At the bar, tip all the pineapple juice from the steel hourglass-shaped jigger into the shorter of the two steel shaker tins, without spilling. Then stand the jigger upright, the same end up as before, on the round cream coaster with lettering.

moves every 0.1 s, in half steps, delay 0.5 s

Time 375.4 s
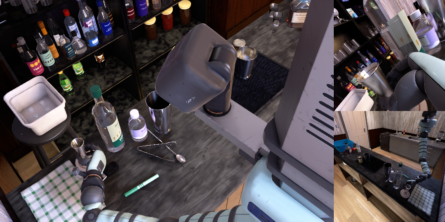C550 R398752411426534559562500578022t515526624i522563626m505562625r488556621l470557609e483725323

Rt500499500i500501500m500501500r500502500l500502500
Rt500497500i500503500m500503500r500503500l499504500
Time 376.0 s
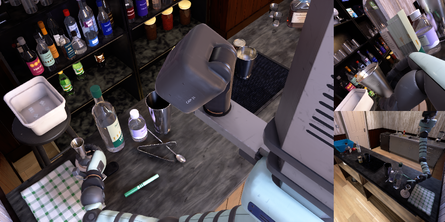C550 R398752411426534559562500578026t515524624i522566626m505563625r488558621l470558609e483725323

Rt500501500
Ri500501500m500501500r500504500l499504500
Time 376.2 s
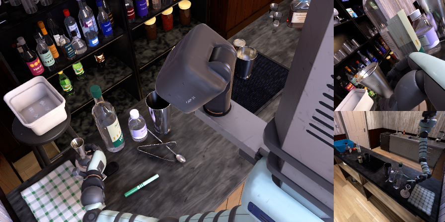C550 R398752411426534559562500578032t515521624i522569626m505567625r488562621l469562609e483725323

R507500495t500498500i500503500m500503500r500503500l499504500
R514498488t500499500i500501500m500502500l500502500
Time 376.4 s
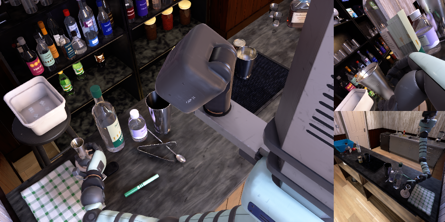C550 R398752411426534559562500578040t515518624i523573625m505572625r487567621l468568609e483725323

R522498478t500496500i500504500m500504500r500504500l499504500
R528496470t500498500i500501500m500501500r500501500l500501500
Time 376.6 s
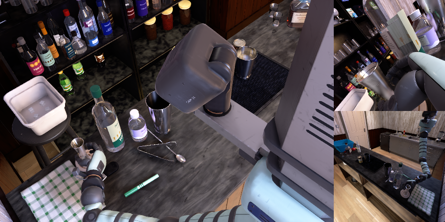C550 R398752411426534559562500578040t515519624i523574625m505574625r487574621l466574609e483725323

R537494462t500495500i500504500m500504500r500504500l499504500
R540488456t500498500i500501500m500501500r500501500l500501500
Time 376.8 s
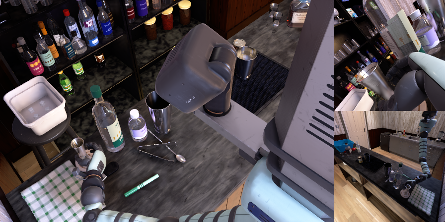C550 R399752411426534559562500578041t515519624i523575625m505575625r487575621l466575609e483725323

R537486452t500496500i500504500m500504500r500504500l499504500
R530484455t500499500i500501500m500501500r500501500l500501500
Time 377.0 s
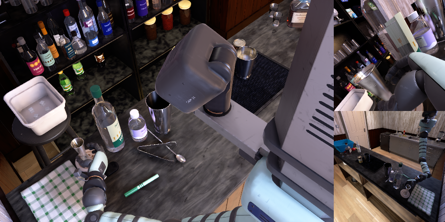C550 R401752409427534559562500578044t515518624i523576625m505576625r487576621l466577609e485727322

R520486467t500496500i500504500m500504500r500504500l499503500
R512492480t500493500i501507500m500507500r499507500l499506500
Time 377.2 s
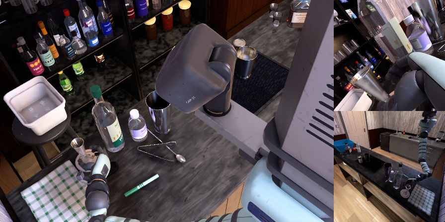C550 R404751405426534559562500578047t515516624i523578625m505578625r486578621l465579609e489730320

R504496491m500506500l499505500
hold
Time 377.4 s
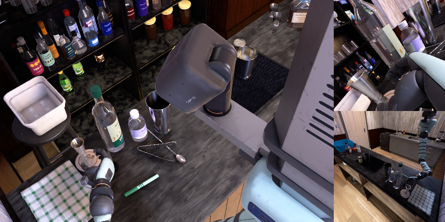C550 R409750400426534559562500578051t515514624i523579625m505580625r486580621l465580609e494734317

hold
hold
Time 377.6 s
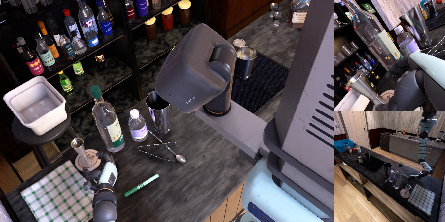C550 R412748395426534559562500578054t515513624i524581625m505581625r486581621l465582609e497737314

Rl500501500
hold
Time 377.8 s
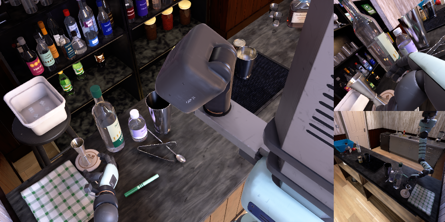C550 R413747393426534559562500578065t514507624i524587625m505587625r486587621l463588609e499738312

hold
hold
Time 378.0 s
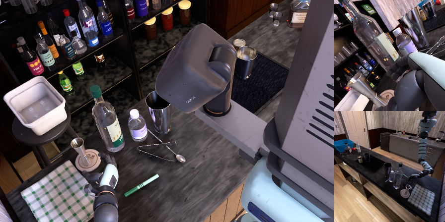C550 R413747393426534559562500578067t514506624i524588625m505587625r486588621l463587610e498738312

hold
hold
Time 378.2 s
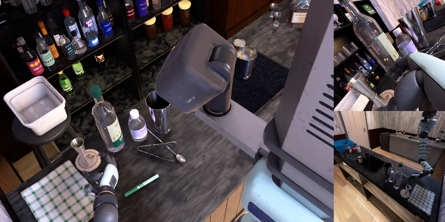C550 R413747393426534559562500578067t514506624i524588625m505588625r486588621l463587609e498738312

hold
hold
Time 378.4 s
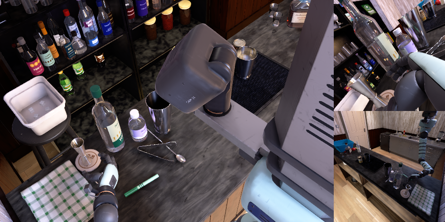C550 R413747393426534559562500578067t514506624i524588625m505588625r486588621l463588609e498738312

hold
hold
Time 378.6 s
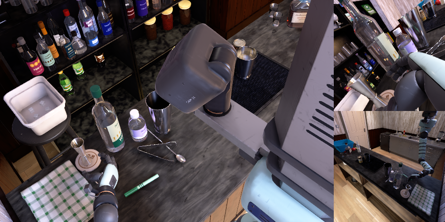C550 R413747393426534559562500578067t514506624i524588625m505588625r486588621l463588609e498738312

hold
hold
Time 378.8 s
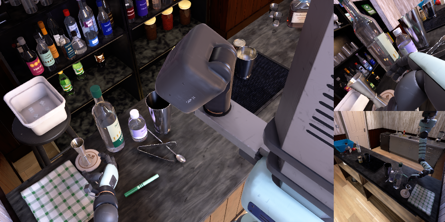C550 R413747393426534559562500578067t514506624i524588625m505588625r486588621l463588609e498738312

hold
hold
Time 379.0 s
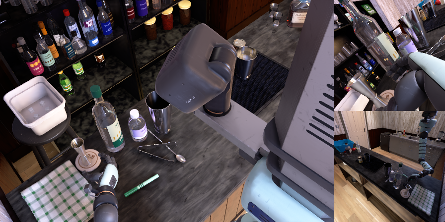C550 R413747393426534559562500578067t514506624i524588625m505588625r486588621l463588609e498738312

hold
hold
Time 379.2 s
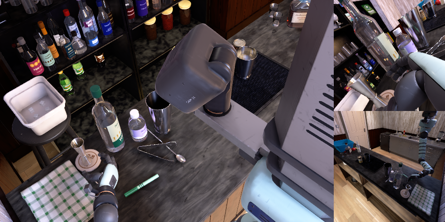C550 R413747393426534559562500578067t514506624i524588625m505588625r486588621l463588609e498738312

done
